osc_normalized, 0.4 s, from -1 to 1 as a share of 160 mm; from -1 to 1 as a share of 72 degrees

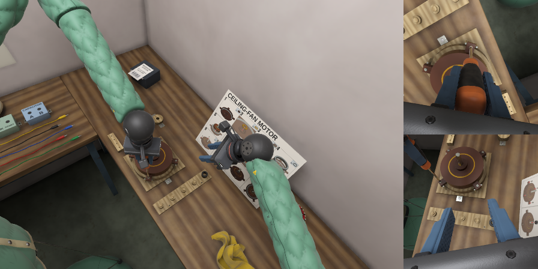R 690 49 1102, -22 62 -76, 94 35 1, 46. L 520 177 1027, 0 0 -100, -78 63 0, 29. Base. Camera 370 -218 1801, 41 40 -82, 79 -60 10

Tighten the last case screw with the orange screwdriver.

[0.000, 0.000, 0.000, 0.000, 0.000, 0.000, 0.16, -0.006, 0.003, 0.000, -0.006, 0.000, -0.675, 0.65, 0.000, 0.000, 0.000]
